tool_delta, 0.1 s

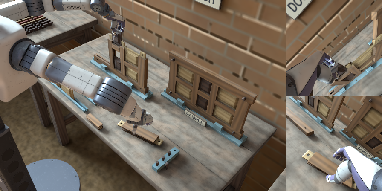R -16 1047 955, -16 98 9, 49 0 87, 65, tips 15 7 124, 21 87 126, 4 87 125, -13 88 121, -27 88 109. L -132 791 1404, -3 100 -2, -80 -4 -60, 12, tips 15 -32 124, 21 -59 125, 4 -58 125, -13 -57 122, -27 -56 109. Base. Camera 1098, 0 66 75, 100 -1 0

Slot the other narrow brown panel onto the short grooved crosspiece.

R500500500500500500501t500500500m500500500r500500500l500502499 L500500510500500500488t500498499i500501500m500500500r499500500l500499500 B500500500
